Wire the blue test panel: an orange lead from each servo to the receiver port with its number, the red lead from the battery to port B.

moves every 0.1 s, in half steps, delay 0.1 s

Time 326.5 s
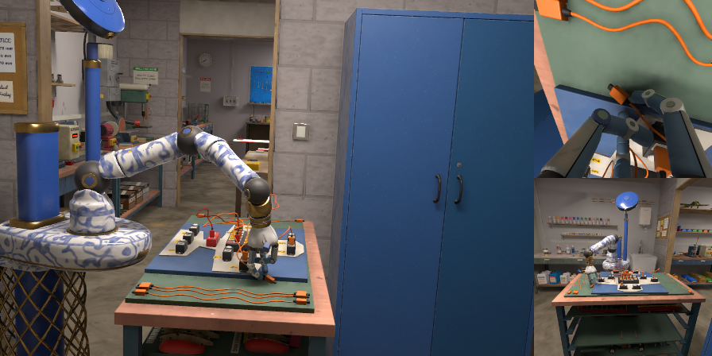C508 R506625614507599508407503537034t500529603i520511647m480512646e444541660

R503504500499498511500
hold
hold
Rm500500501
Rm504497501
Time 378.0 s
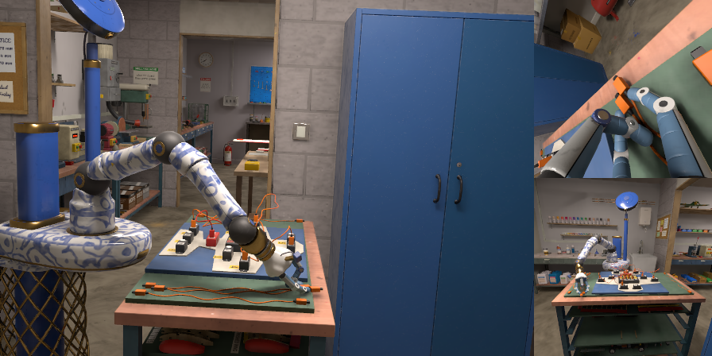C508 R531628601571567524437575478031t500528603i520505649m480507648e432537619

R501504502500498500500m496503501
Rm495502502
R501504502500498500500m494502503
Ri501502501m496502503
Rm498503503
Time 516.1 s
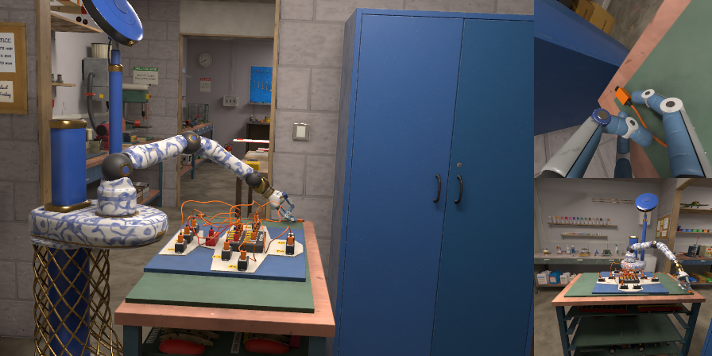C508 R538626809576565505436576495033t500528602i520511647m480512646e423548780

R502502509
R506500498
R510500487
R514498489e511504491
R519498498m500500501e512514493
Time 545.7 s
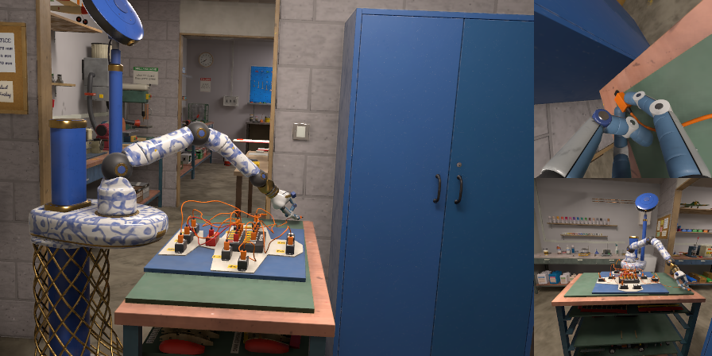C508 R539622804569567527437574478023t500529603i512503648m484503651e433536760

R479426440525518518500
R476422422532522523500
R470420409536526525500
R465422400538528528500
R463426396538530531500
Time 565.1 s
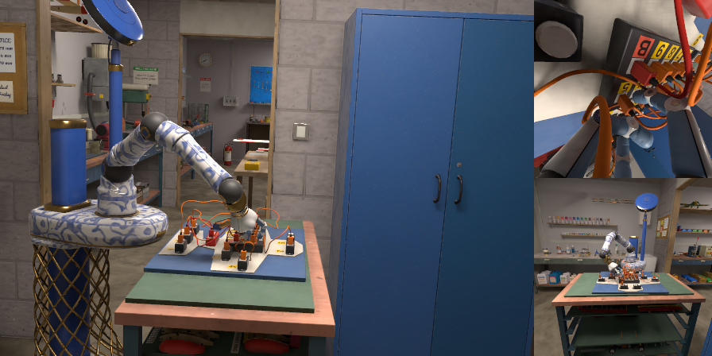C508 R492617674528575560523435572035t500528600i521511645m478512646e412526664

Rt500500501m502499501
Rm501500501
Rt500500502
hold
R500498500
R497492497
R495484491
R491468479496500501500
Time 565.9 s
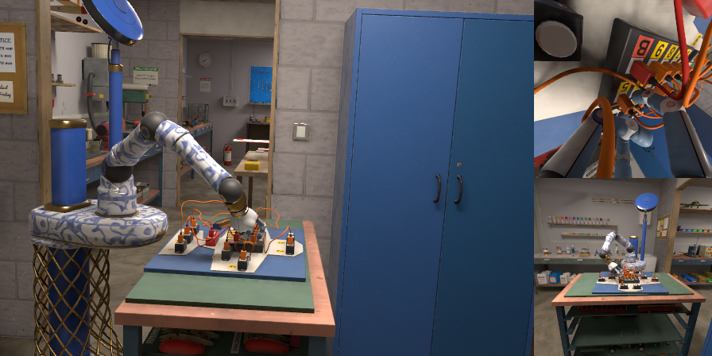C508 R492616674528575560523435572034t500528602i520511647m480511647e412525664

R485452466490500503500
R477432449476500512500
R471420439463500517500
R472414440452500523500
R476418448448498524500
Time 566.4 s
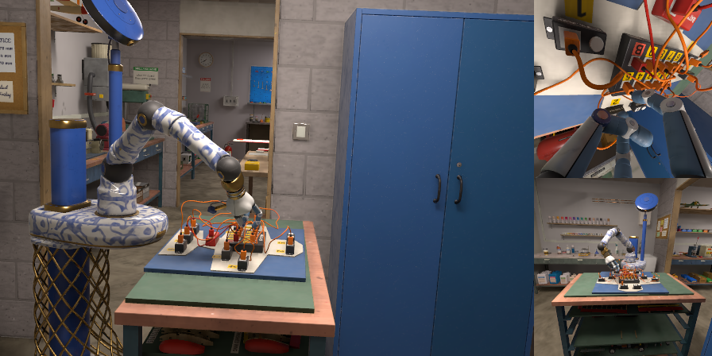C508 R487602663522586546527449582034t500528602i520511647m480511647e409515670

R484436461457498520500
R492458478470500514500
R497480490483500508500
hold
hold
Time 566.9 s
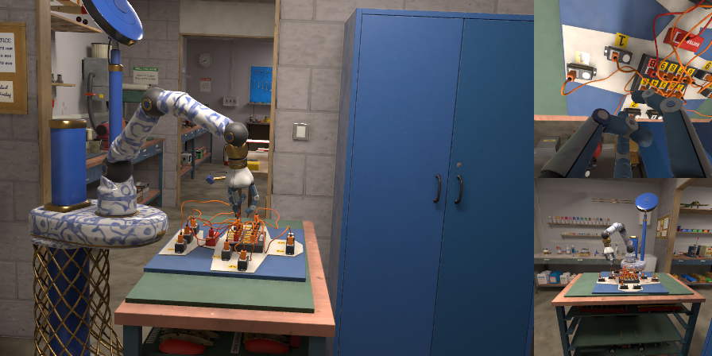C508 R483588653509598516533482593033t500528602i520511647m480511647e409506682

R500500500
hold
R500498500
R500496500
R500494500
R500494500
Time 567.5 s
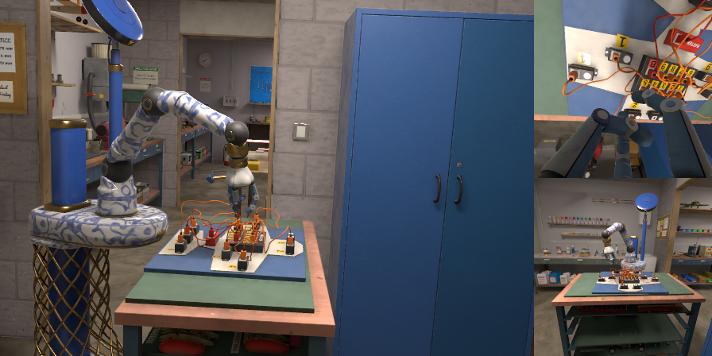C508 R483587653508598516532482593033t500528602i520511647m480511647e409506682

R500494500
R500494500
hold
hold
hold
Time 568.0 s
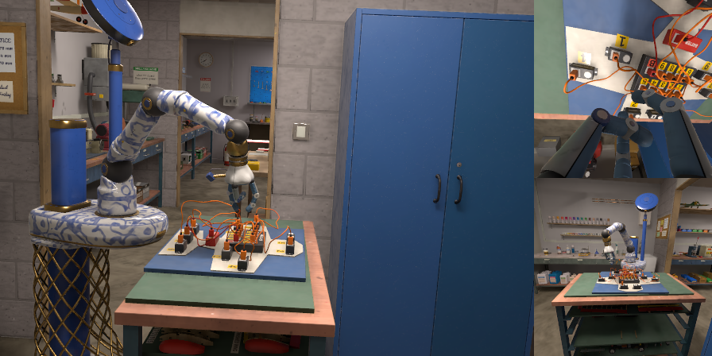C508 R483586653508598516532482593034t500528602i520511647m480511647e409506682

B499502500
B497509500
B494519500
B491528500
B489535500
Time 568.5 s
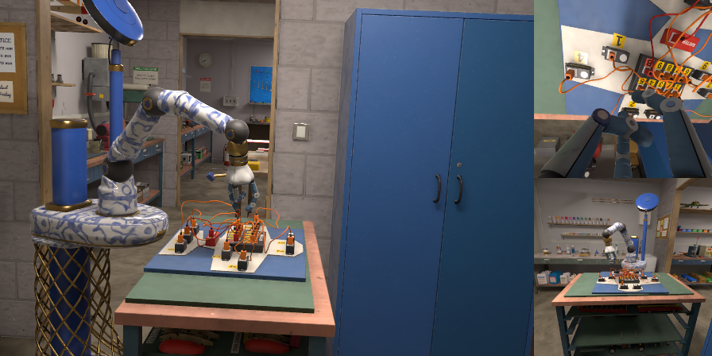C508 R483586657508598516532482593034t500528602i520511647m480511647e409506686

B487539500
B487541500
B487539500
B488536500
B490529500
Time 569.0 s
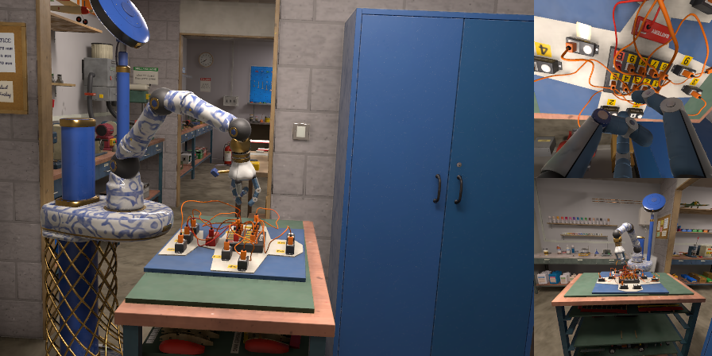C508 R484586679508598516532482593033t500528602i520511647m480511647e410506707

B493521500
B497511500
hold
hold
hold
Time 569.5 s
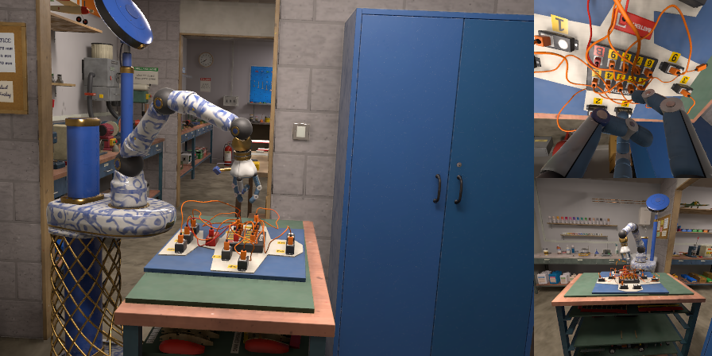C508 R485586688508598516532482593033t500528602i520511647m480511647e411506717

hold
hold
hold
R499500506501504502500
R499498511503510503500
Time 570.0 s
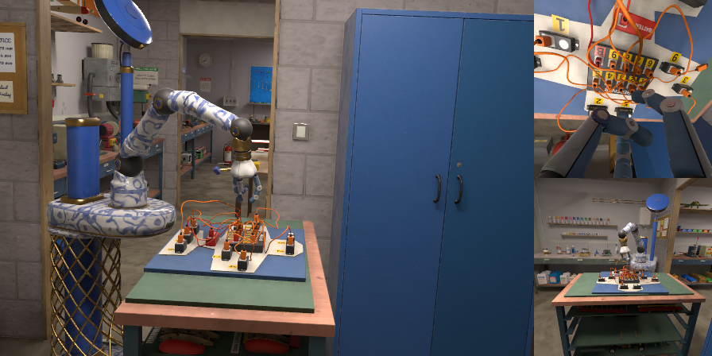C508 R485586688508598516533482593034t500528602i520511647m480511647e411506717

R498498520506520508500
R497498528510530510500
R496498539513540513500
R495498548514548517500
R494498556516554523500
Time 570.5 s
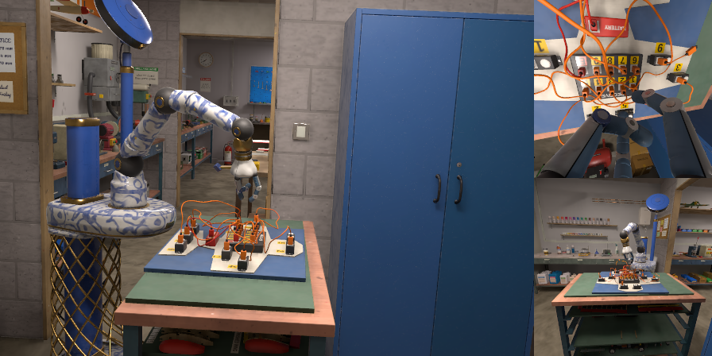C508 R484586698505597523561479576034t500528602i520511647m480511647e412505720

R494500559516558526500
R494498559517560527500
R493498562515560529500
R493498562515558531500
R495498561514556533500
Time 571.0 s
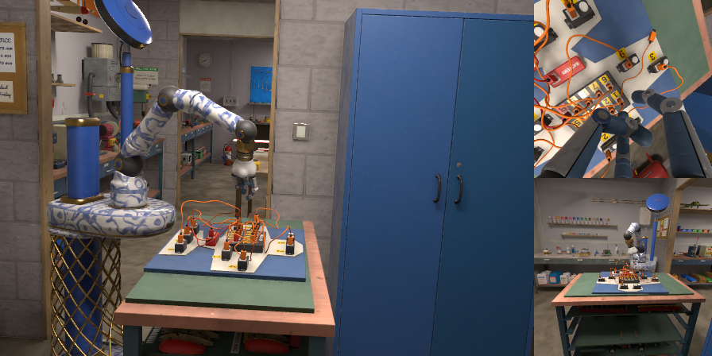C508 R482586712498594535593489535033t500528602i520511647m480511647e414504724

R494500559514556533500
R494502559512556534500
R494502559510556538500
R494506559511554540500
R494512556510552541500
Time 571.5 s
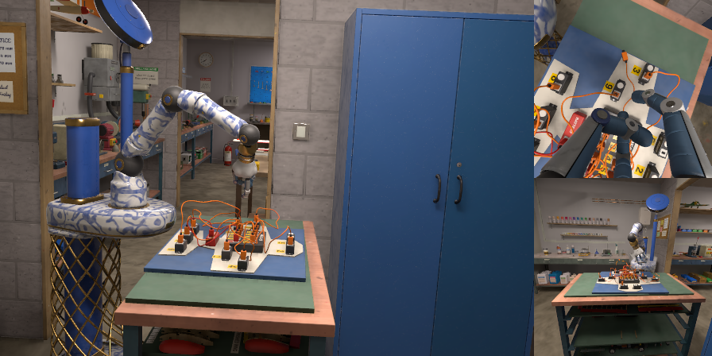C508 R481586729491587548597519484034t500528602i520511647m480511647e416504729

R493516555508552542500
R494522553507552543500
R496526552507550543500
R496532549505548545500
R495536545505546545500
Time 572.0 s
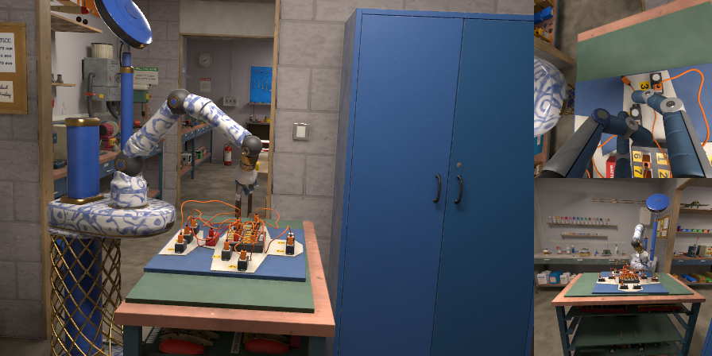C508 R479592745484577561561556444034t500528602i520511647m480511647e422507733

R495546538504540540500
R495554529503534536500
R498558523501526530500
R497560518500520523500
R497554513500512513500
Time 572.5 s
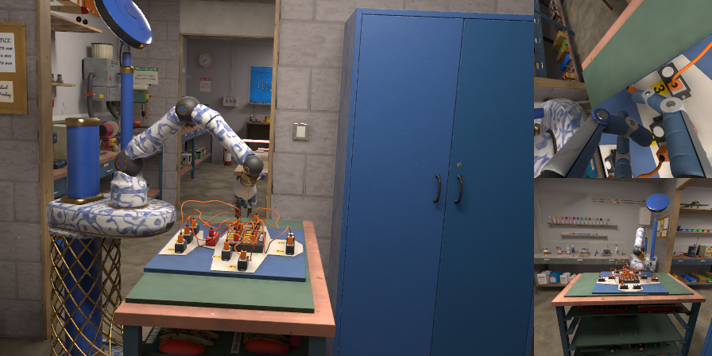C508 R478605752480570568525571434033t500528602i520511647m480511647e428513734

R496544508499506506500
R497530505
R498520504
hold
hold
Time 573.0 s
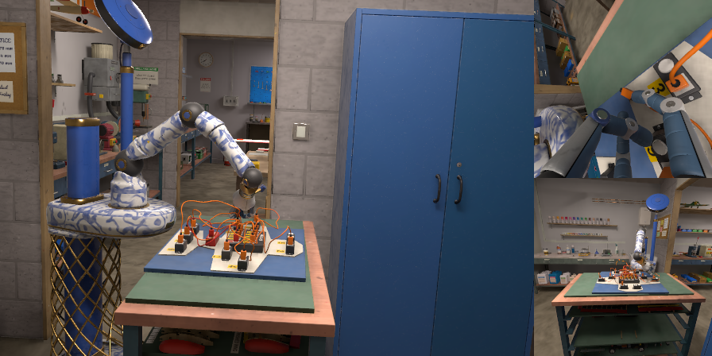C508 R477614754480570569519572433033t500528602i520511647m480511647e432518733

hold
R497510513
R492520525
R488528533500498500500
R487528531
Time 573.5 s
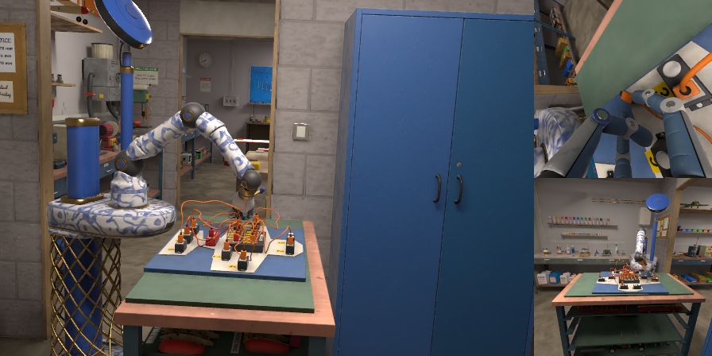C508 R476617759480570569520572433033t500528602i520511647m480511647e433518734

R490526523
R496520511
R498516501
R498512501
R498508501
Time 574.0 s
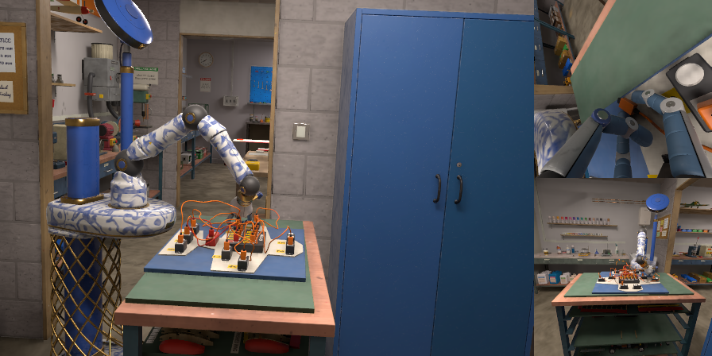C508 R475623762479570569520572433033t500528602i520511647m480511647e434520735

hold
Ri500502500
R500500500i499504500
Ri495502500
Ri492502501
Ri491501501
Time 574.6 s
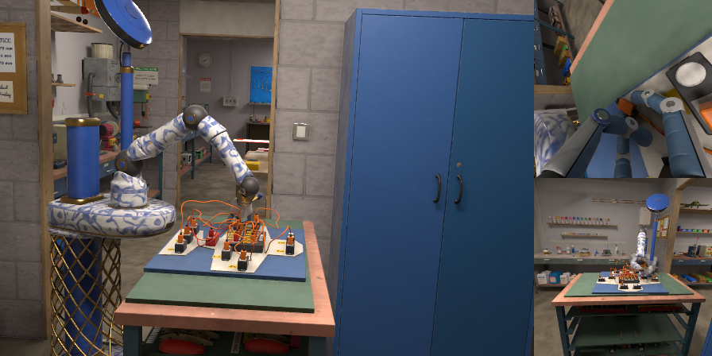C508 R475623762480570569520572433032t500528602i519510646m480511647e435520735

Ri491500500
Ri495500500
Ri501500500
Ri507501499
Ri509500499m502500499
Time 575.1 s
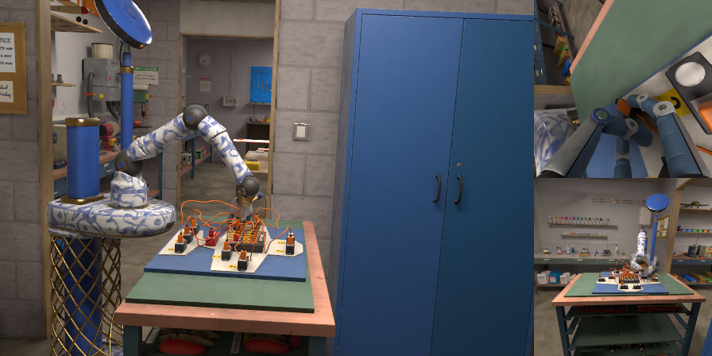C508 R475623762480570569520572433028t500528602i511509647m479511647e435520735

Ri509500499
Ri503500500m501500500
Ri499501500
Ri497501501m499500500
hold
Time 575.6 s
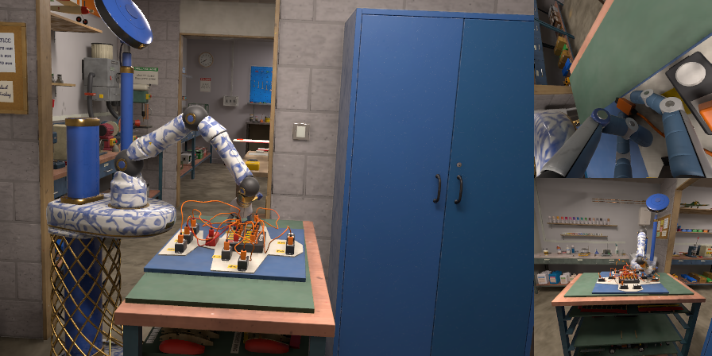C508 R475623762480570569520572433031t500528602i518510646m481511646e435520735

Ri496498501m506496501
Ri493497501
Rm507496500
Ri491496499m509495498
Ri489495497m511495497
Ri489496496m511496497
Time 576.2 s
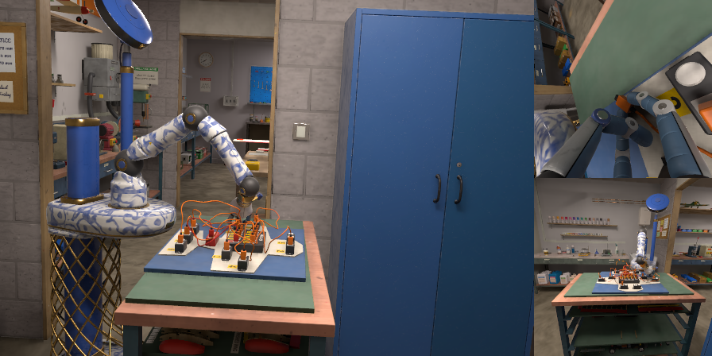C508 R475623762480570569520572433025t500528602i514507649m484507648e435520735

Rm510498497
Ri490499496
hold
hold
Ri491497496m509498498
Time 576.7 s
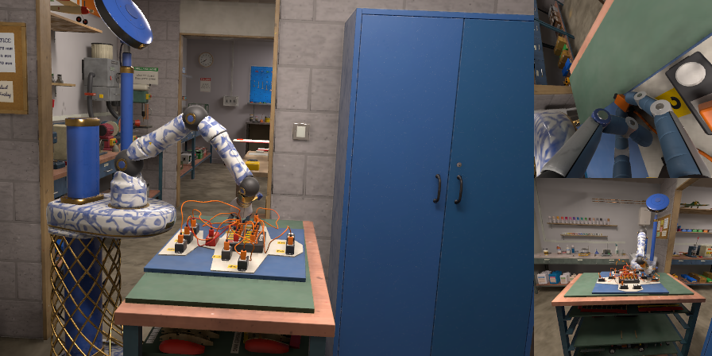C508 R475623762480570569520572433023t500528602i513505649m484506649e435520735

Ri487496493m516495493
hold
Ri487498494
Rm515498493
hold
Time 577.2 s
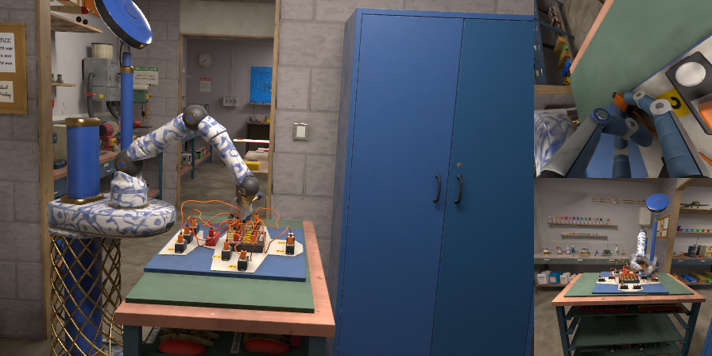C508 R475623762480570569520572433022t500528602i513503647m485504649e435520735

hold
hold
hold
Ri485496492m515496492
Rm516496492
Rt500500499
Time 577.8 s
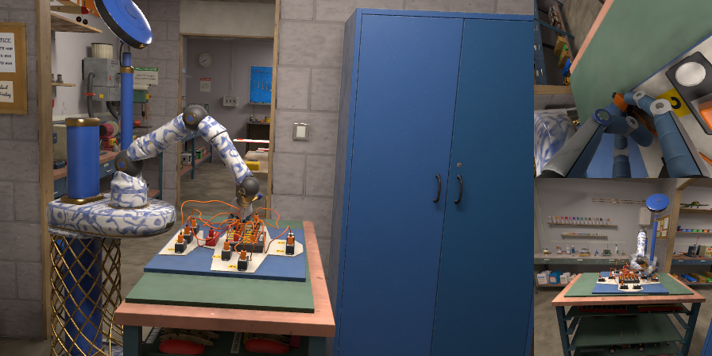C508 R475623762480570569520572433022t500528602i512502647m485503648e435520735

Rt500500498m516498493
Ri486499494
hold
Rt500500501
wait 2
R500494500
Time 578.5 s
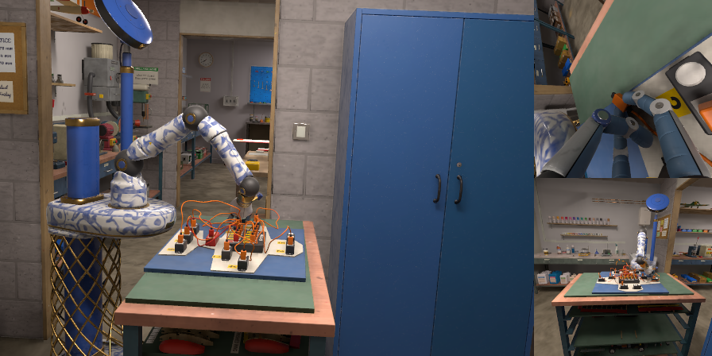C508 R475623762480570569520572433021t500528602i512501646m485502648e435520735

R500488500
R500474500
R500458500497500500500
R502438496492500499500
R508422491484502500500
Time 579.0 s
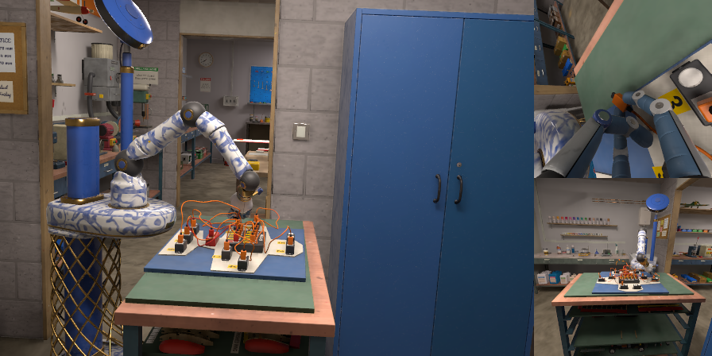C508 R475617762480571568520571432021t500528602i512501646m485502648e432517736

R521412478473504501500
R534412465462506500500
R549422450450508499500
R564432436443512497500
R575446424437514495500
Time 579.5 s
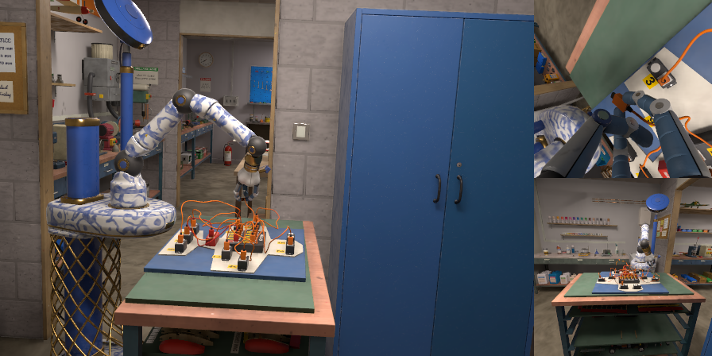C508 R484595752484589542516545412021t500528602i512501646m485502648e424505745

R580456415435514493500
R585466411434514492500
R588474408434516489500
R589484410433516484500
R586494410435514483500
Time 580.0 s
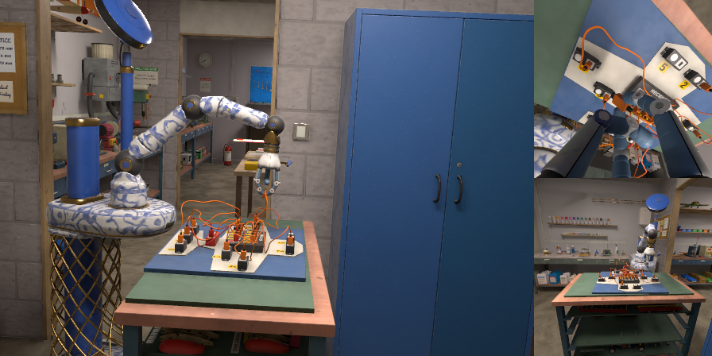C508 R508584725494598483501483402021t500528602i512501646m485502648e433514755

R582510413435514483500
R575528418437512482500
R562548434444510481500
R549564450453506484500
R532576466464504488500
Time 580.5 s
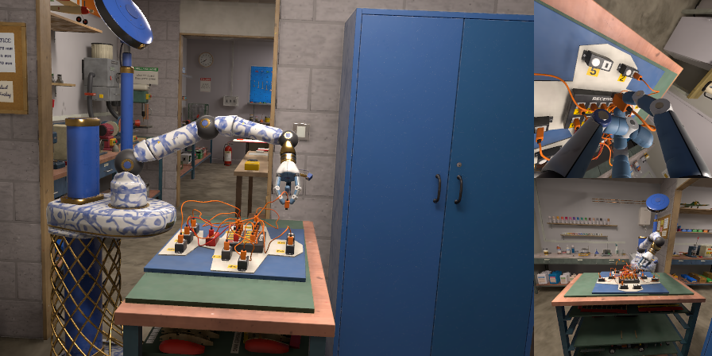C508 R526591705503578437485438423021t500528602i512501646m485502648e445534762

R518580481474502490500
R507572492485502494500
R500560497
R500542497
R499526498
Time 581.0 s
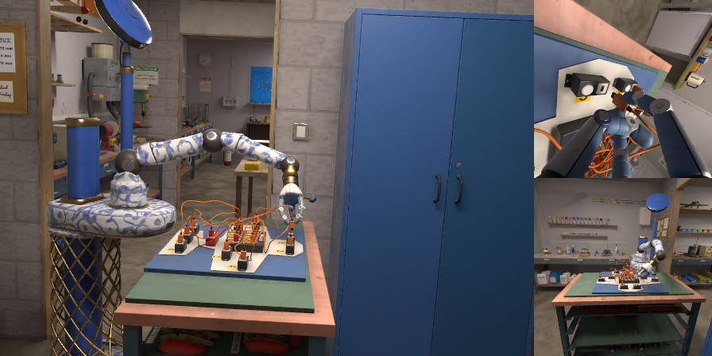C508 R528607702505570428481430431021t500528602i512501646m485502648e448545765

R500514500
hold
hold
hold
hold
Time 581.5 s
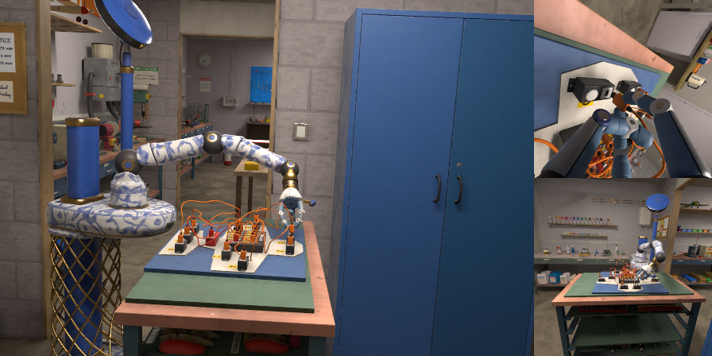C508 R528609702505570428481430431021t500528602i512501646m485502648e449546765

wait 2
R498502501500504500500
R498506504498508501500
R499506506498510501500
R499506506498510501500
R500508503498508501500
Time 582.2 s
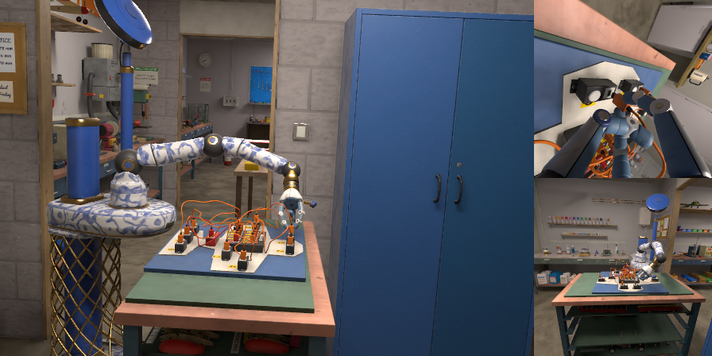C508 R528610703501569428478430432021t500528602i512501646m485502648e450549765

R500512500
R500512500
R497514500
R498518501
R501522502
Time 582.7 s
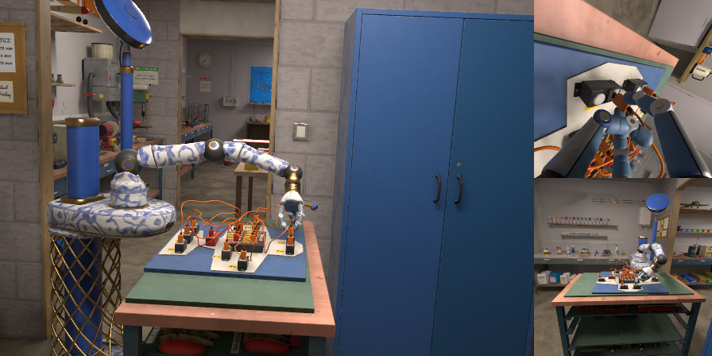C508 R528613703498569427476429434021t500528602i512502647m485504648e451554763

R501522502
R500524500
R500516500
hold
R500500497
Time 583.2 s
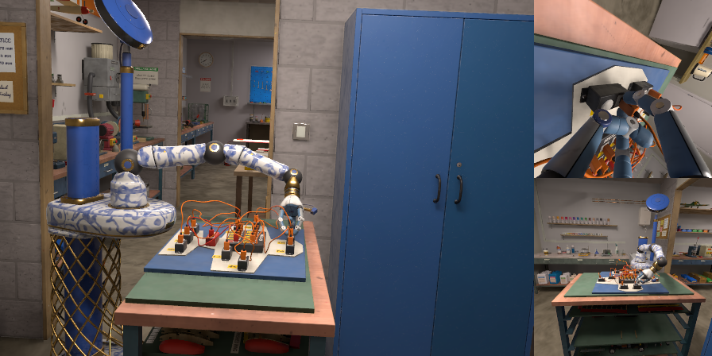C508 R528616704498568427476429434022t500528602i513502647m486507648e451555764

R500494497
hold
R500496500
hold
hold
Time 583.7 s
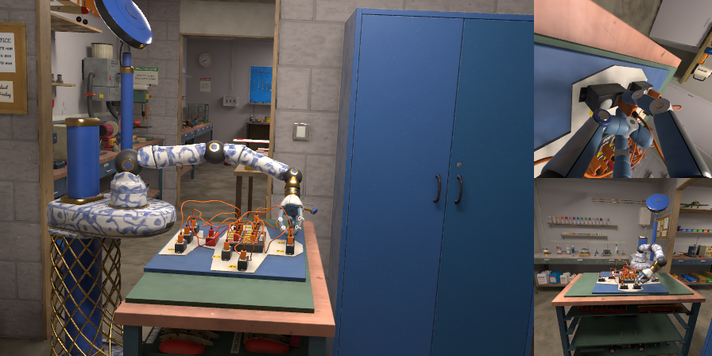C508 R528616703498569427476429434021t500528602i512500646m485505648e451555763

Rt500500498i505503499m496503500
Ri506504499m493504499
Ri506504499
Ri506505499m493505499
Rt500500501i506507501m498503500
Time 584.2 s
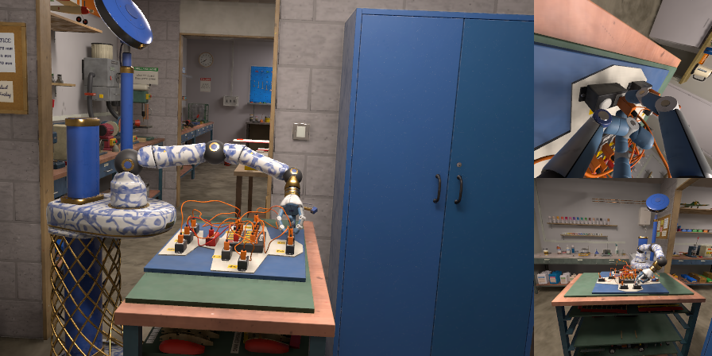C508 R528615703498569427476429434030t500528600i518504645m479509647e451555764

Rt500500502i503506502m501502500
Rt500500502i500505502
Rt500500502
hold
Rm501501500
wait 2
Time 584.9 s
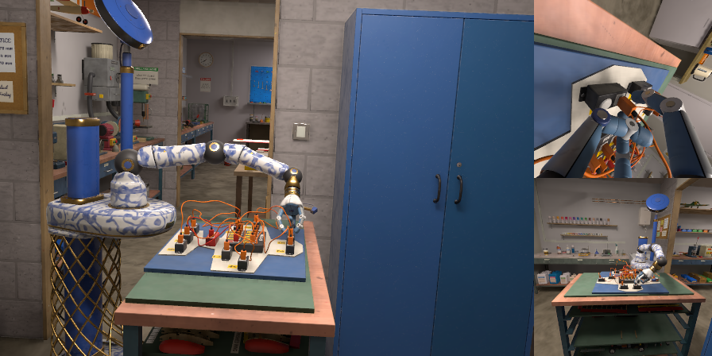C508 R528616703498569427476429434033t500528602i520511647m480511647e451555764

R500488500
R499476498
R497472497
R496476495
R498486494
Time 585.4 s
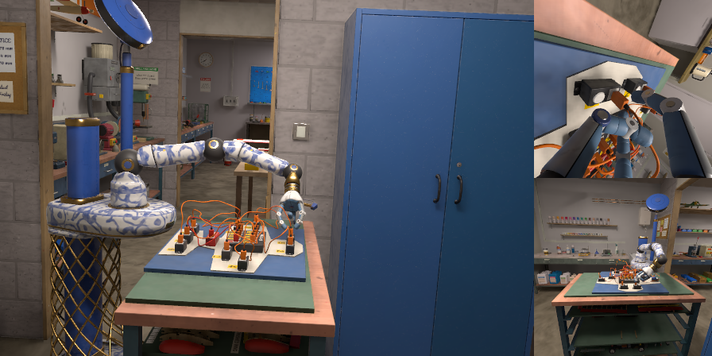C508 R527611703498569427476429434033t500528602i520511647m480512647e450552764

hold
hold
hold
Ri493497501m507495500
Ri486493493m514492493
Ri486492493m514492493
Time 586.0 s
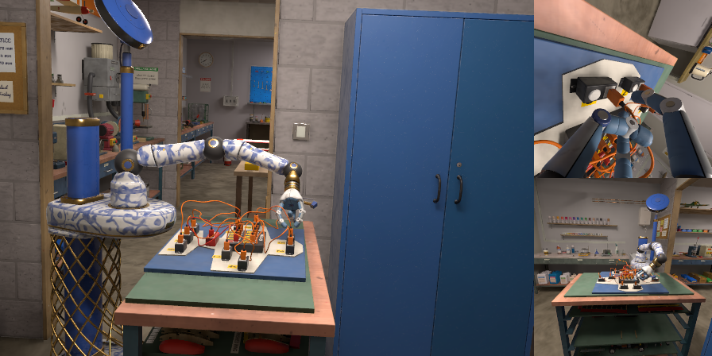C508 R527610702498569427476429434029t500528603i517510647m483510647e450551763

Ri486492492m513492492
Ri487493491m513493491
Ri487494491
Rm513495491
Rt500500498
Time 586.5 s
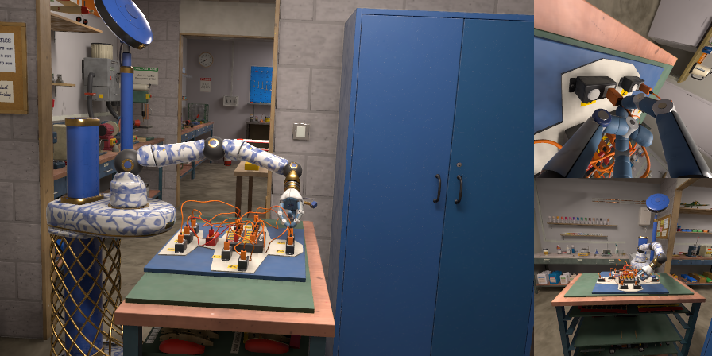C508 R527610702498569427476429434014t500528603i508502641m492502641e450551763

R500500503t500500497i488497493
Rm512497493
hold
hold
R502502499
R503506497
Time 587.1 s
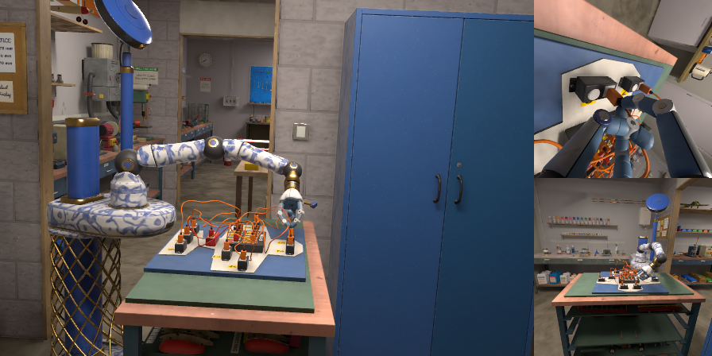C508 R527610702498569427476429434013t500528600i508502641m492502641e450551763

R502510499
R502514499t500500503
R502514499t500500502
R502512499t500500499
Ri488495493m511495493
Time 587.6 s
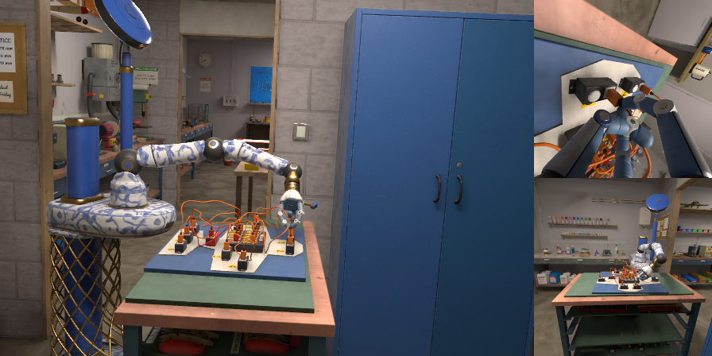C508 R527611702498568427476429434014t500528602i508503641m493504641e450552763

hold
hold
R502506499
R502504499
hold
R500504500
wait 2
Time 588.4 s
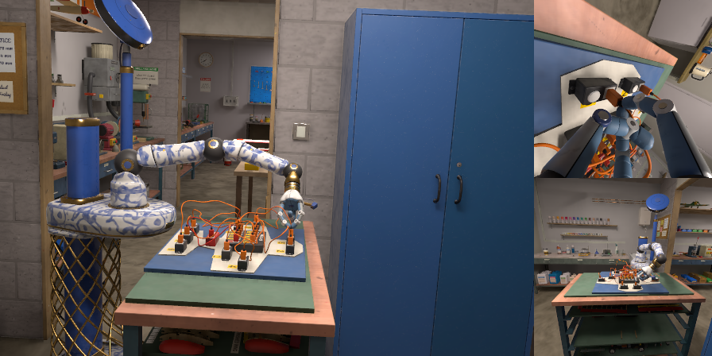C508 R527611702498569427476429434014t500528599i508503641m493503641e450552763

Ri505503500m495503500
Rt500499499i506504499m494504499
Ri506504499m494504499
Rt500499500i506504499m493502499
Rt500500501i510506503m489506503
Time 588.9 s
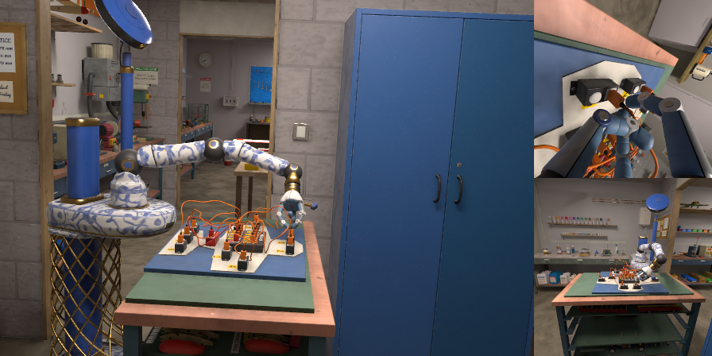C508 R527611702498569427476429434022t500527598i514507640m487507639e450552763

Ri506504505m493504505
Rt500501502i502502504m498502504
Ri499501503m501500503
Rt500501502i500501502m500500502
Rt500501502i501501502m499501503
hold
